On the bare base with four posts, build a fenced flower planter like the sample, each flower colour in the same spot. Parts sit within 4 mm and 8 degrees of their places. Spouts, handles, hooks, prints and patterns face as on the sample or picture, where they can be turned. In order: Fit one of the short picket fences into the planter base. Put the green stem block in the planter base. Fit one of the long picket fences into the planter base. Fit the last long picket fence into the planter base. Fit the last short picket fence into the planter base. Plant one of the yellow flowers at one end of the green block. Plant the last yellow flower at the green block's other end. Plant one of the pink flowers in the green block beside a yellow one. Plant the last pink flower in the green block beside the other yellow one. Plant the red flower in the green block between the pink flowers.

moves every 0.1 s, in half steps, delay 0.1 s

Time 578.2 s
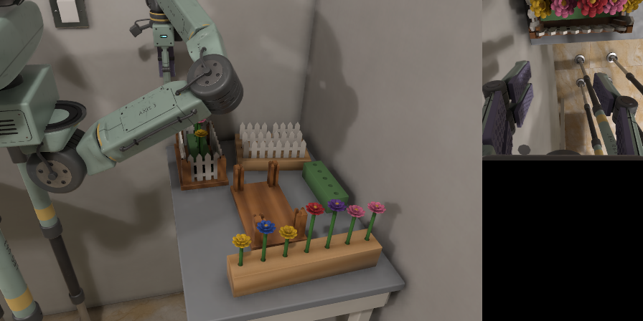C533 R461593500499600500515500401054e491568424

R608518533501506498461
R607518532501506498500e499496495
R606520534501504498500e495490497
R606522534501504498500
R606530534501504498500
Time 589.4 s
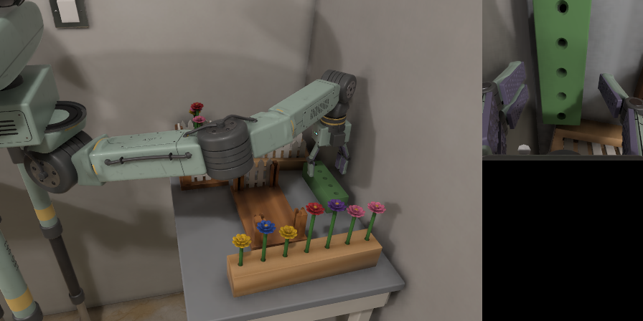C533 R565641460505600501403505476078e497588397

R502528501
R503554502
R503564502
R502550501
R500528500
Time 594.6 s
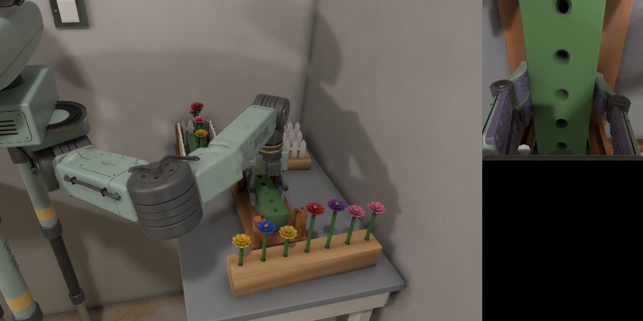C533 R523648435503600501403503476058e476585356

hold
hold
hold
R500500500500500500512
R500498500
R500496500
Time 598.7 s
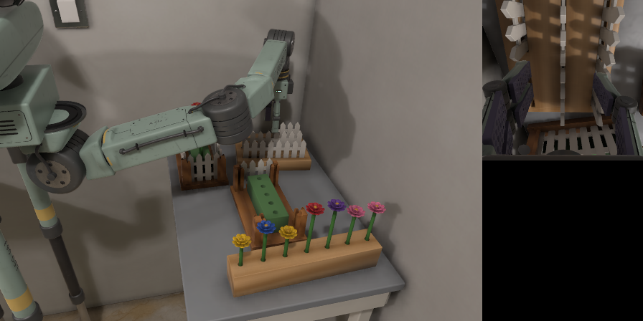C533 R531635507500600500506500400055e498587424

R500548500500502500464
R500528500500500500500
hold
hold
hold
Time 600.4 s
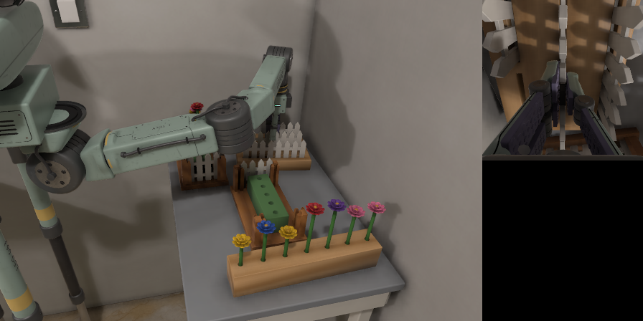C533 R531641507500600500506500400005e499590423

R500484500
R500458500
R498430499500502500500
R498414496
R492416490500506500500
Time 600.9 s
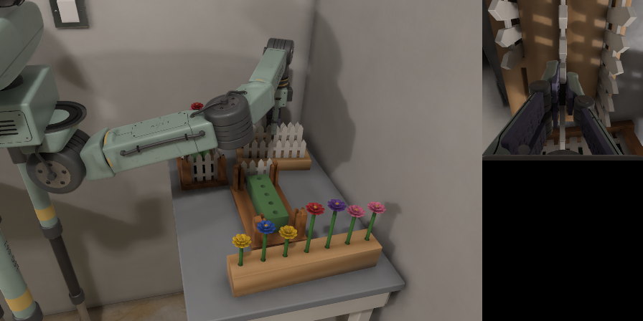C533 R531632506500600500505500400005e497584424

R486426480500512500500
R479444469500518500500
R476456459500524500500
R469466451499530502500
R465474441499534502500
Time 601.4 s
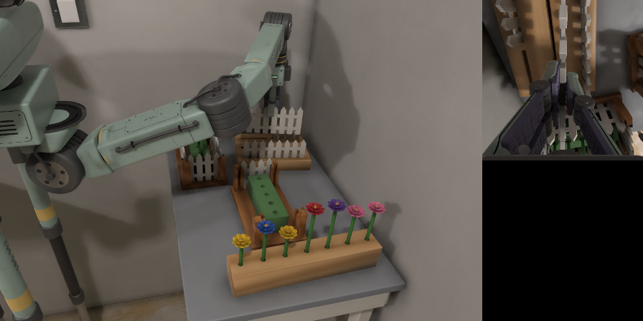C533 R526615498501600500488500401005e495576415

R462482435499538502500
R463488430499538502500
R467490428499540502500
R469490427499540502500
R473492425499540502500
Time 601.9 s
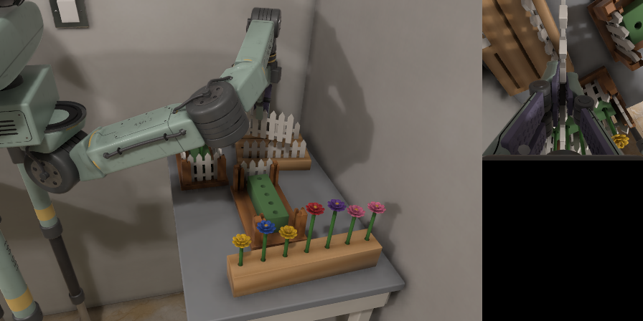C533 R517612482501600500458500409005e492572396

R476492424500540500500
R477492423500540500500
R480490422499540502500e463482426
R484492422501540503500e460482431
R489492423501540503500
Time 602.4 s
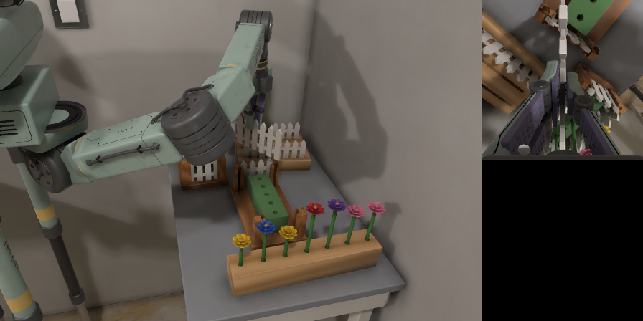C533 R511609461500600500427500432005e483568377

R492492420499540502500
R494492421499540502500
R497496421500540500500
R499502422500538500500
R501510433499534502500
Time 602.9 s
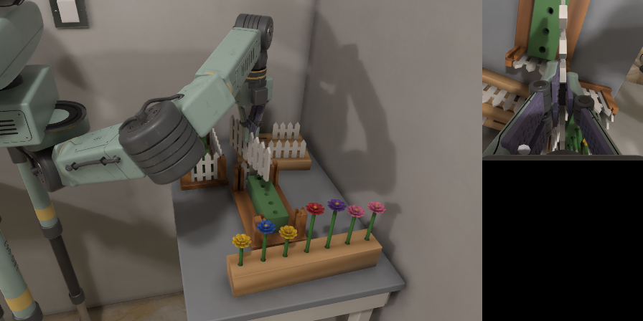C533 R510608442500600501409501459005e471566360

R503520445497528501500
R502530462498518499500
R502538478500510500500
R501532491
R501518498
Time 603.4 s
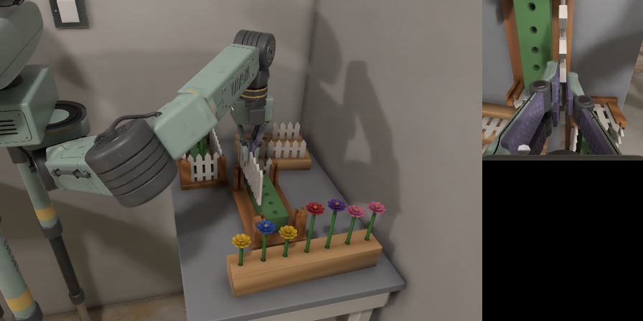C533 R510615432500600500403500476005e467569353

hold
hold
hold
R500508500
R498516499500502500500
R498524499
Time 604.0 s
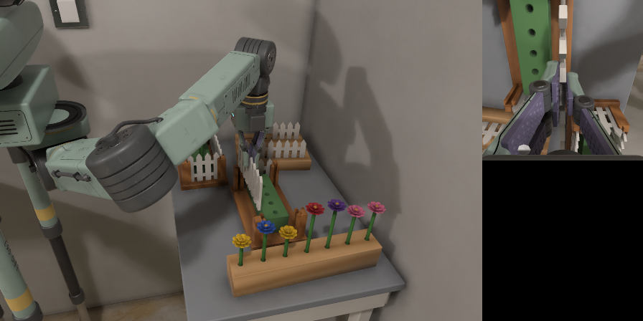C533 R510618431500600500403500476005e467570353

R500528500
R500538500
R500550500
R500566500
R500572500
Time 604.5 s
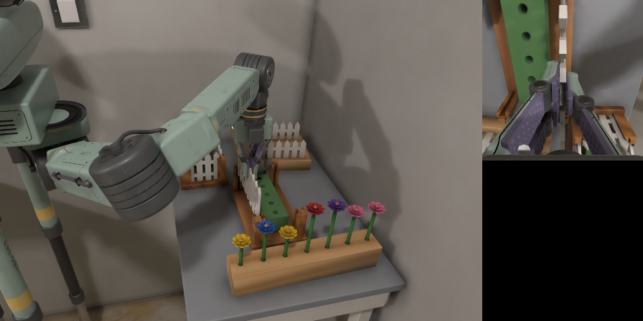C533 R510627431500600500403500477005e468575352

R500560500
R500540500
R499518502
hold
R500500500
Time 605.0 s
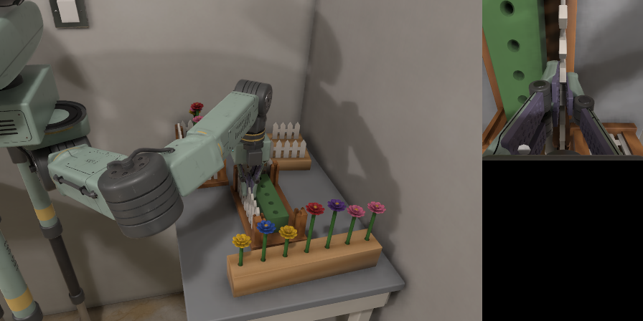C533 R510638432500600500403500477005e469579351

hold
R500500500500500500514
hold
R500498500
hold
R501492498
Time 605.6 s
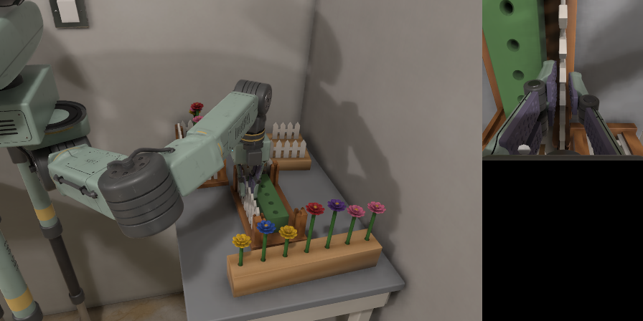C533 R510638432500600500403500477020e469579351

R500472500
R500448500
R501438503500498500500
R503442507500496500500
R507458519500488500500
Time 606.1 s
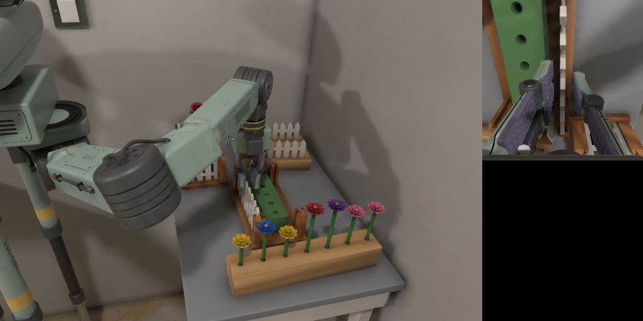C533 R510626432500600500403500475020e468574352

R511474532500478500500
R516488547500470500500
R521496555500464500500
R521502557500462500500
R521504557500462500500
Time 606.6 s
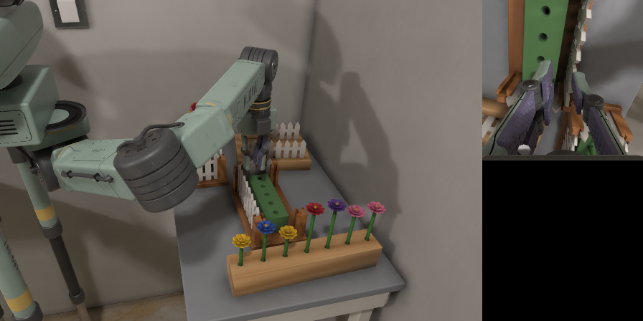C533 R514623443500600500413500451020e477574362

R521504557500462500500
R521506557500462500500
R521506557501462498500
R521506557501462498500
R520504559501460498500
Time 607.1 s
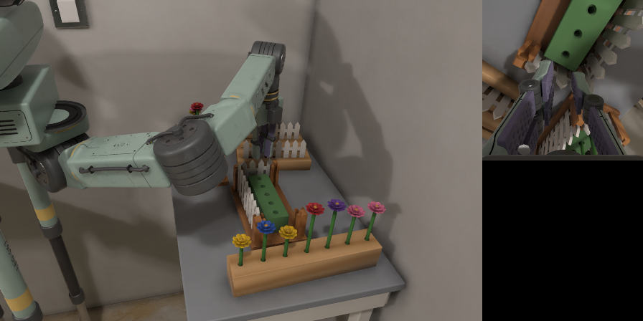C533 R520624458500600500434500425020e487577375

R521506557500462500500
R521506557500462500500
R521506557501462498500
R521504557501462498500
R521504557501462498500
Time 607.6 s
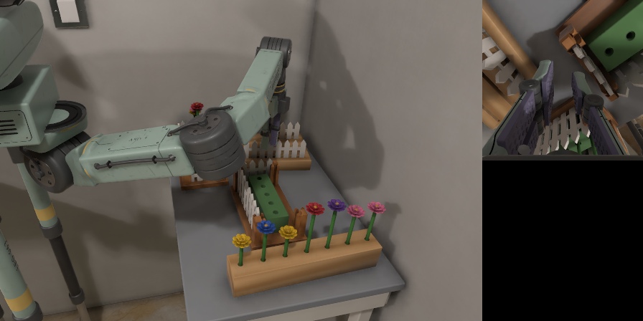C533 R525625471500600500460500408020e494580390

R521506557500462500500
R520508559501462498500
R521508557501462498500
R519510554501464498500
R517512545500470500500
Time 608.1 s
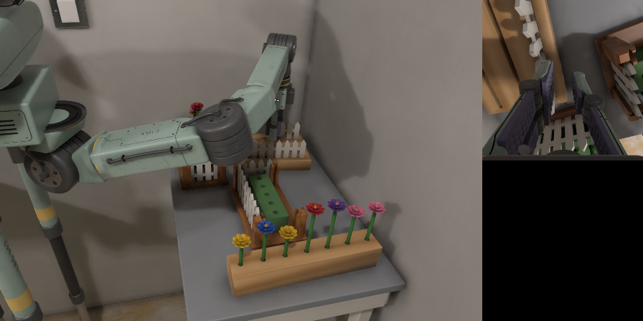C533 R531627487499600500496500400020e497583405

R512514533501480498500
R507510516501490498500
R501504505
hold
R500500500500500500500
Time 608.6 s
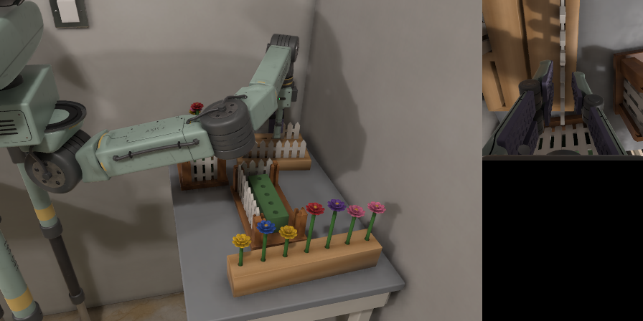C533 R532629492500600500506500400020e498585410

hold
R500504500
R500528500
R500552500
R501560498
R500548500
R500530500
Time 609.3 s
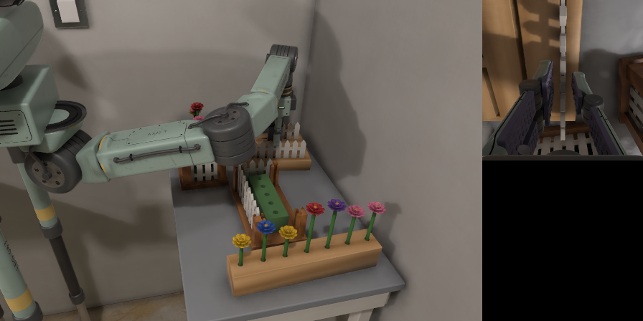C533 R532640492500600500506500400020e499590409

hold
R500500500
hold
hold
hold
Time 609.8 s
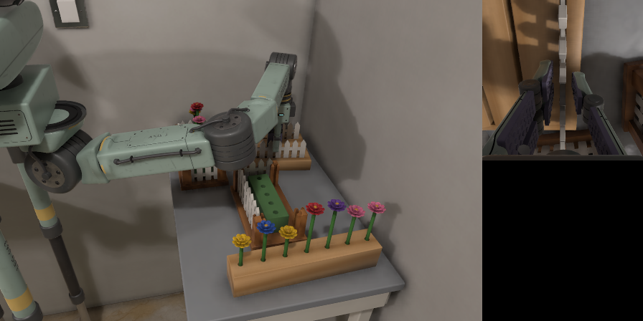C533 R532641492500600500506500400020e499590408

R500500500500500500480
hold
hold
hold
hold
hold
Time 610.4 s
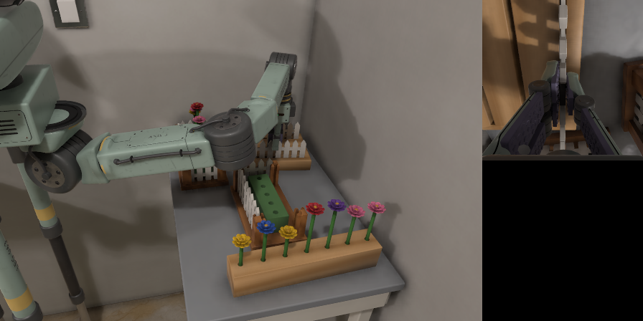C533 R532641492500600500506500400006e499590408

hold
hold
R500486500
R500460500
R500434500
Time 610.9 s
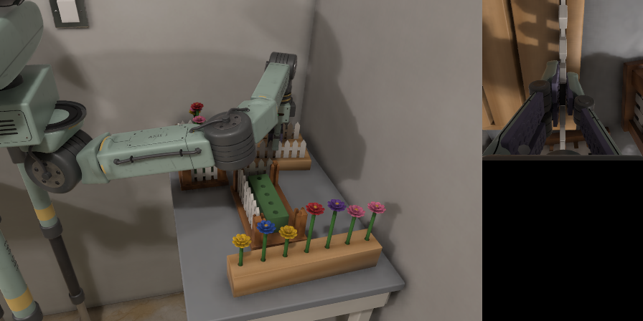C533 R532640492500600500506500400005e499589409

R499420497500502500500
R501424491500508500500
R501436479500514500500
R502452471500522500500
R502462462500528500500
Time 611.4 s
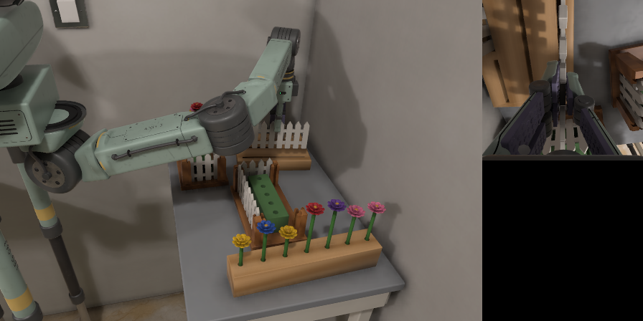C533 R532622489500600500499500400005e496580408

R502470454500532500500
R502476450500536500500
R502482447499538502500
R505486447499540502500
R505488447499538502500
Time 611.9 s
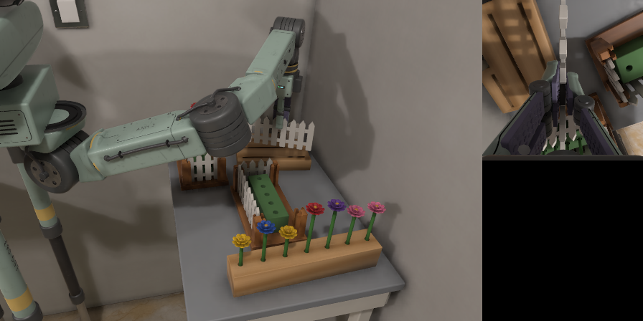C533 R533615476500600500465500406005e494576397

R503488448500538500500
R502488447500538500500
R503488448500538500500
R503488448499538502500
R503486448499540502500
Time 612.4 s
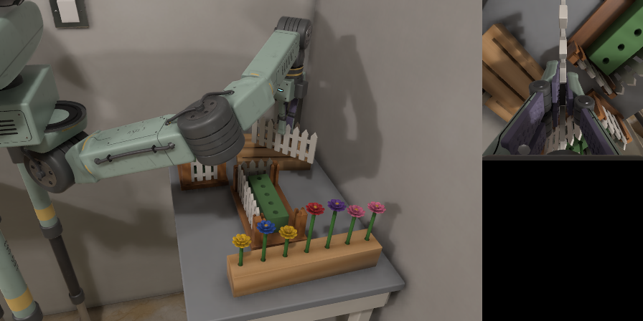C533 R534612464500600501438501421005e490573386

R502486447500540500500
R502486447500538500500
R502490447500538500500
R505490447499538502500
R503494448499538502500e475484468
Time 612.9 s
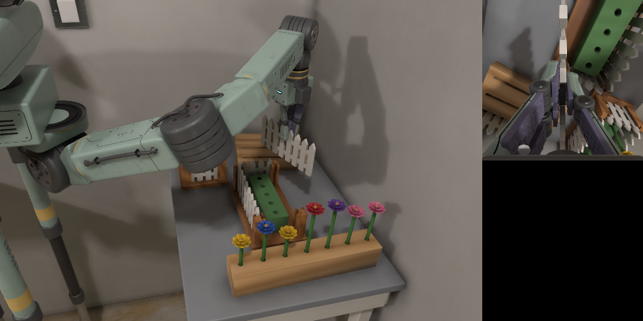C533 R534609449500600501414500450005e485571377

R503498448498538499500
R502506454498534499500
R502514466500526500500
R501526475500518500500
R500538484500510500500
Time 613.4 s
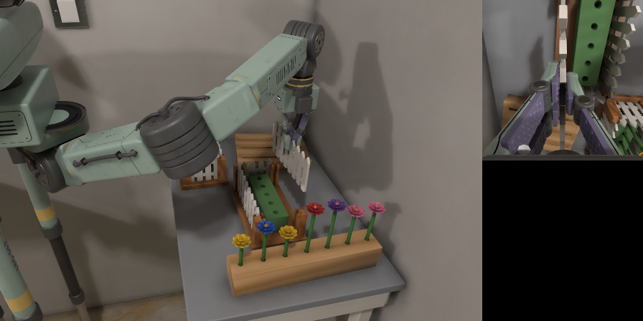C533 R535611439500600500404500473005e480569369

R500534493500506500500
R501520498
R500504500
hold
hold
R500508500
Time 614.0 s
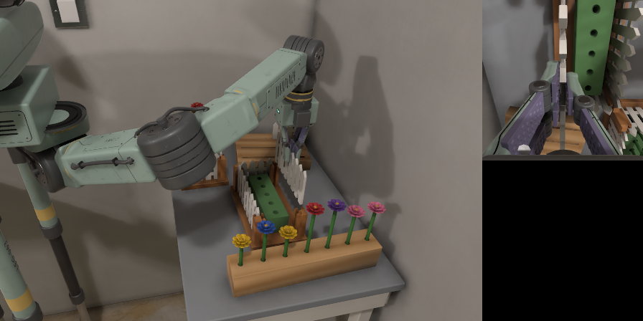C533 R535616437500600500403500477005e480571368

R500516500
R500522500
R500526500
R500538500
R500552500
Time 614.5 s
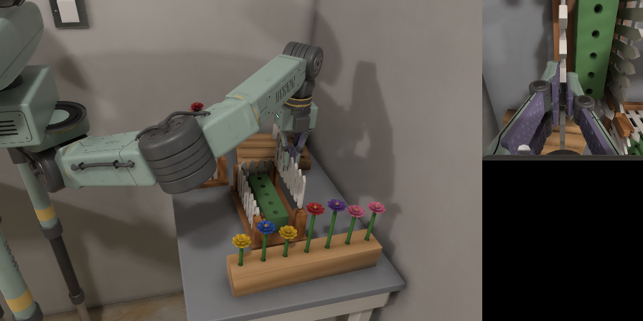C533 R535621438500600500403500477005e480574367

R500568500
R500572500
R498562499
R500538500
R500518500
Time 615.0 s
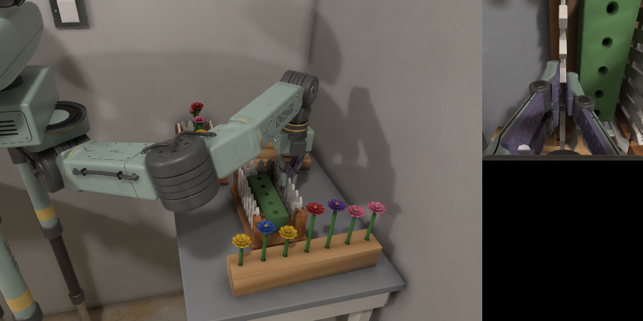C533 R535638438500600500403500477005e482581365

hold
hold
R501500498500500500514
R501498498
R500496500
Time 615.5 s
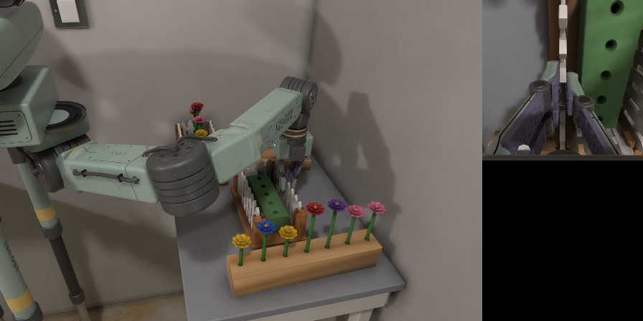C533 R535638437500600500403500477012e482581364

R500492500
R500472500
R500450500
R501438503
R499442509500496500500
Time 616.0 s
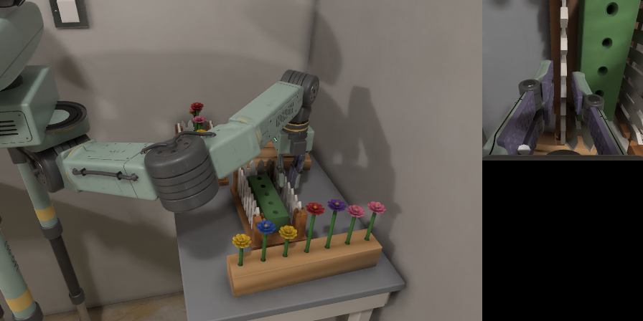C533 R535631437500600500403500477020e481577366

R502458524500488500500
R503474544500480500500
R507486565500470500500
R510494576500464500500
R510500583500460500500
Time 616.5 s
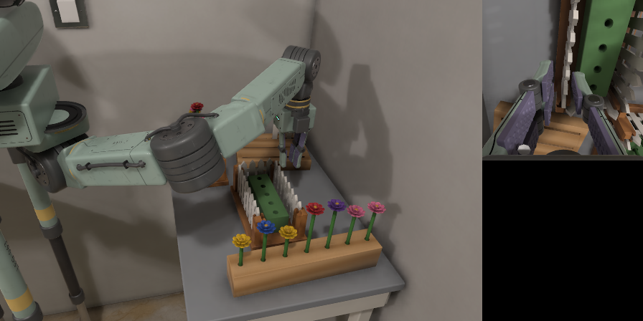C533 R536623450500600500409500458020e486575376

R509504581500462500500
R508506580500462500500
R509506581500462500500
R508506582501462498500
R509506581501462498500
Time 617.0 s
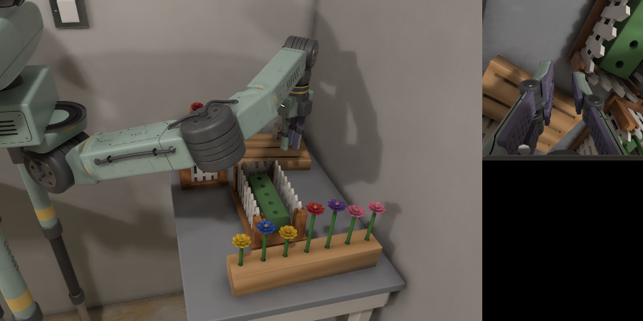C533 R539624470499600500429499430020e494578394

R508506582501462498500
R509506581500462500500
R508506582501462498500
R508504580501462498500
R508504580501462498500
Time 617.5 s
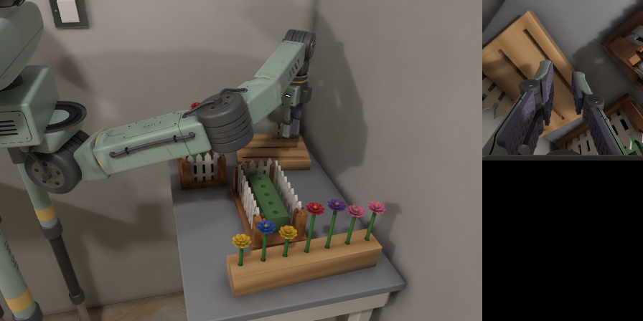C533 R541625490499600500453500412020e497581415

R509506581501462498500
R510508583501462498500
R509508581501462498500
R509508578501462498500
R510508576499464497500
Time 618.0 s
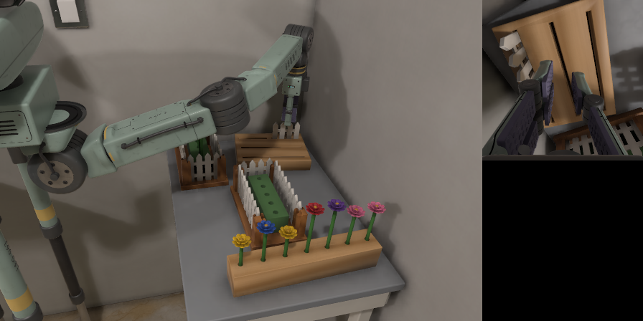C533 R543627510499600500486500401020e494584439

R508512564499470497500
R505514545501478498500
R503510523
hold
R502498501500500500500
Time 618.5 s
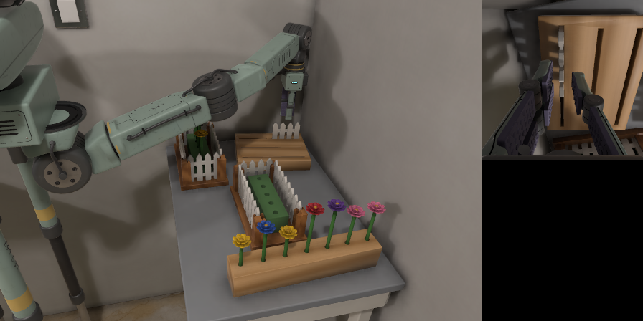C533 R544629522500600500505500400020e489586453

hold
hold
R500528500
R501554498
R501566498
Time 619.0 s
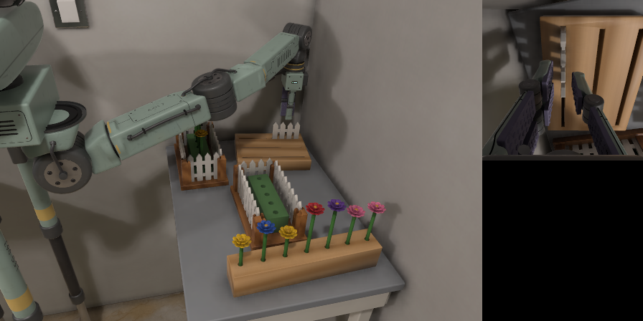C533 R544635522500600500505500400020e490589451

R500550500
R499528502
R500510500
hold
hold
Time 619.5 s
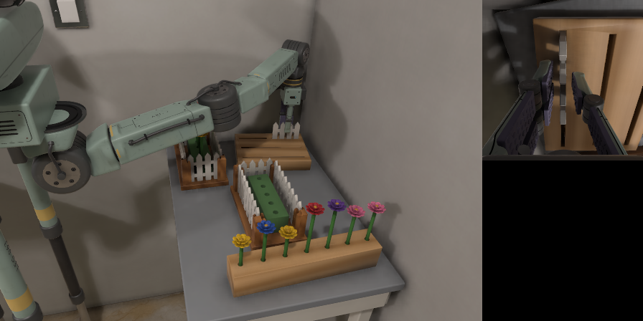C533 R544641522500600500505500400020e492592450

R500500500500500500480
hold
hold
hold
hold
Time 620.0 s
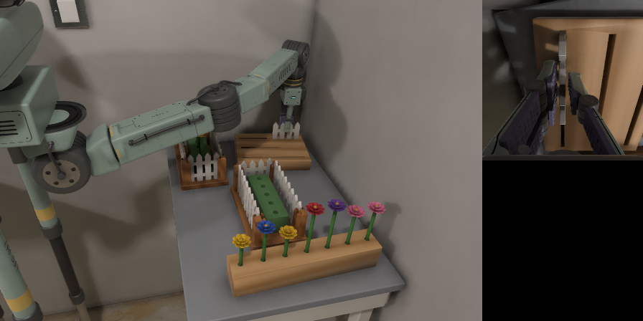C533 R544641522500600500505500400006e492592450

hold
hold
hold
R500494500
R500472500
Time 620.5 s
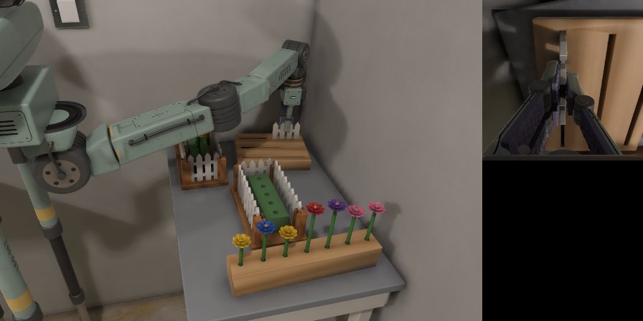C533 R544641522500600500505500400005e492592450

R500446500
R498436496
R494438491
R480448471500498500500
R466456449
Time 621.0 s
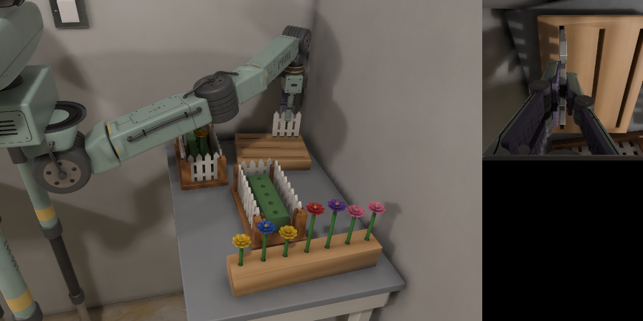C533 R543627520500600500506500400005e491585448

R454462422500496500500
R447466409499496502500
R447470402501494503500
R450472397
R455474393499496502500
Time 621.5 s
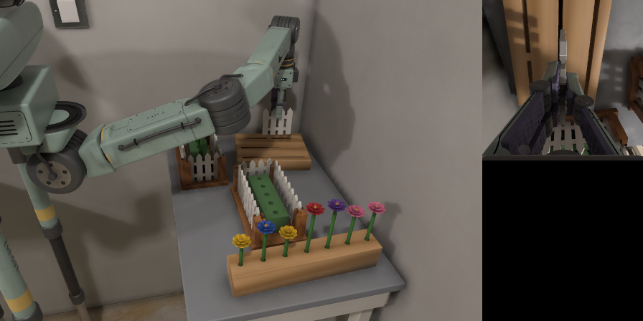C533 R531619500501600501510501400005e496578416

R461478392498494503500
R466480390498494503500
R471478386
R475478387499496502500
R484480385499494502500
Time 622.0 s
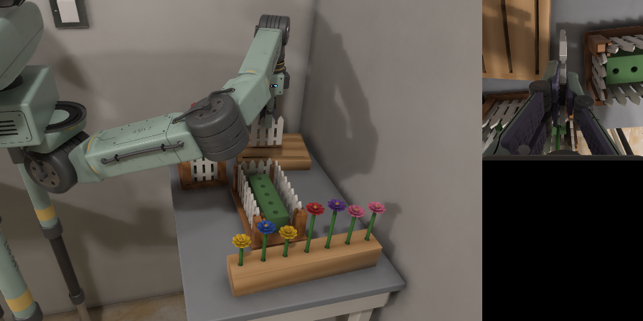C533 R522613473501600500513500401005e491576388

R490482382499494502500
R496484383499496502500
R501486383499496502500e453500413
R508488383499494502500e441480420
R515490383499494502500e440482426
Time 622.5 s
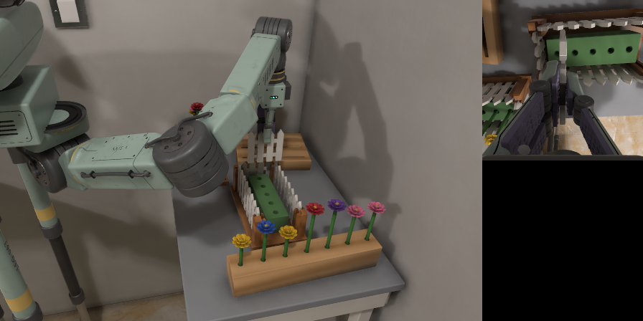C533 R521609440500600500519500402005e480575365

R519494385499496502500e448500435
R524500391499496502500e459516444
R525508401500496500500e465518453
R524518423498496499500e467504466
R518526440e469492474
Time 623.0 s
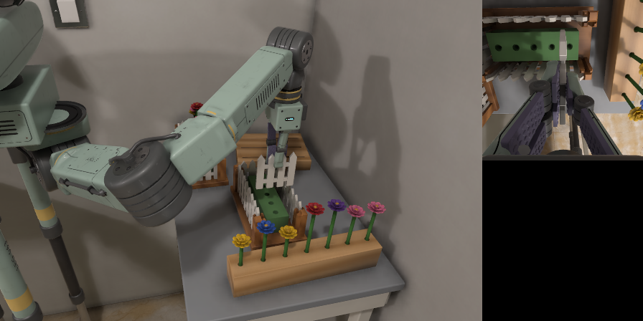C533 R526609416500600501522501402005e469577351

R512532465e480498483
R505536484500498500500e491510488
R503526495
R501510498
hold
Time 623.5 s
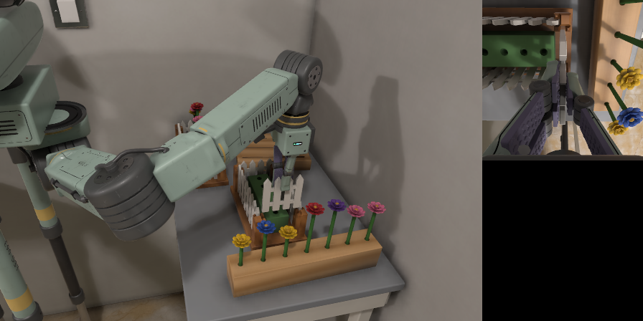C533 R529616409500600500523500403005e466578348

hold
R502508501
R502516501
R502524501
R500526500
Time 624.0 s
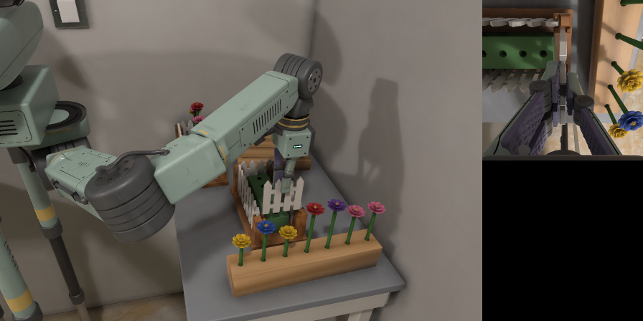C533 R529618410500600500523500403005e466579348

R500538500
R500552500
R500568500
R500574500
R500560500
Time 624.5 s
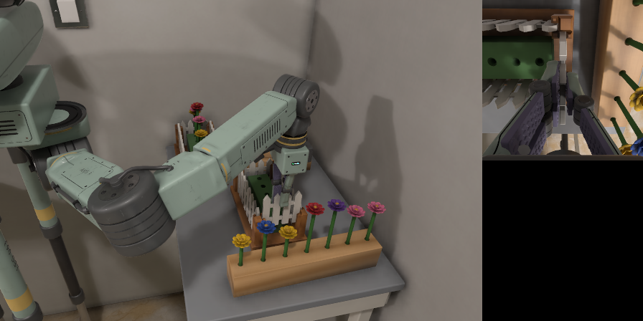C533 R529631409500600500523500403005e467586346

R500540500
R500516500
hold
hold
R500500500500500500539
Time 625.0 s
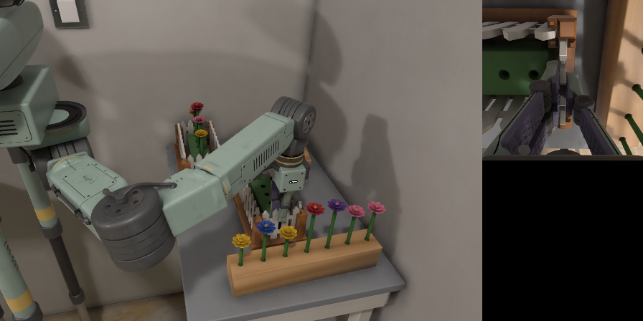C533 R529638410500600500523500403005e467589345

R500498500
R500496500
R500492500
R501474498
R499452497
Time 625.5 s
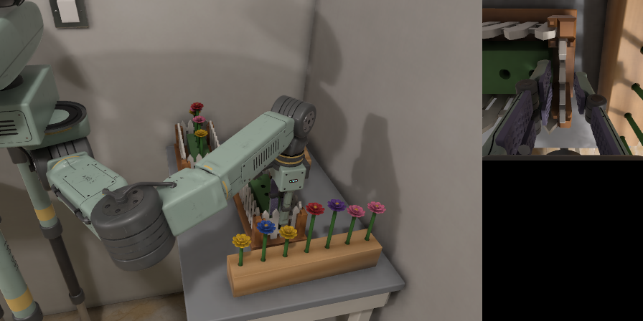C533 R529636409500600500523500403038e467588345

R500430493500502500500
R501418487500504500500
R500422477500508500500
R499436467500510500500
R501446449500514500500
